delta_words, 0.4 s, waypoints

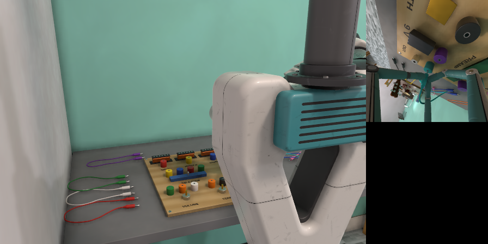R 305 483 920, 62 76 19, -30 1 95, 5, tips 0 -11 165, 2 7 165, -6 6 166. Base. Camera 516, 0 31 95, 100 1 0

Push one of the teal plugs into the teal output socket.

R left 1 down 7 near 1 tipleft 1 close 3t500515492i490488490m515489490 B500500500
